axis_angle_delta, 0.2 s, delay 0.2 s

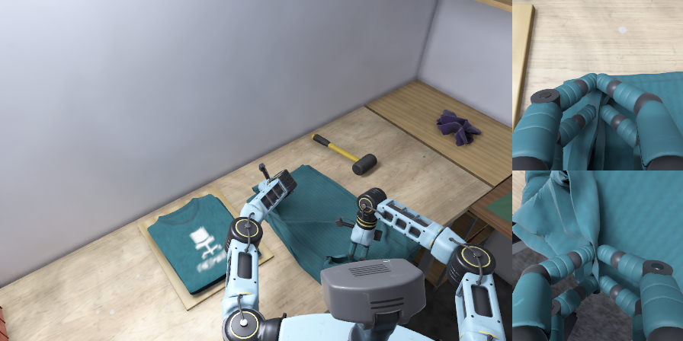R 486 -24 949, -27 6 -96, 94 -20 -28, 0, tips 19 -9 129, 19 7 129, -19 8 130, -19 -6 129. L 729 339 941, 45 47 -76, 71 -70 0, 0, tips 19 4 131, 19 -5 132, -19 -8 130, -19 10 130. Base. Camera -247 106 2049, 69 17 -71, 20 -98 -5

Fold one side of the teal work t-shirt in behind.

right position: 0.1 0.0 -0.3; rotation: 0.35 -0.12 0.93 0.4; thumb: 0.0 1.8 -1.0; index: 0.0 -2.8 -1.8; middle: 0.0 -2.9 -2.0; ring: 0.0 2.8 -1.9
left position: 0.1 -0.1 -0.1; thumb: 0.0 -2.5 -1.6; index: 0.0 3.6 -2.7; middle: 0.0 3.2 -2.2; ring: 0.0 -3.2 -2.2
base: 0.0 0.0 0.0
